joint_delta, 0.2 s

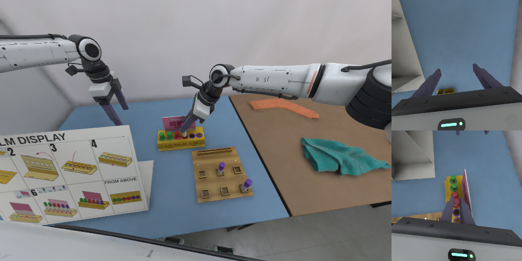R joints 97 8 -107 72 -60 52 -38, 512 115 104, -1 50 -87, 100 2 0, 18. L joints 112 52 -121 78 106 -80 127, 530 390 119, 1 1 -100, 96 27 1, 102. Torso joints 331. Base. Head 8 48. Camera 148 11 499, 66 9 -74, 14 -99 0

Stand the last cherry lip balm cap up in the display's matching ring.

R490499497496496494495498 B500500500 E499500
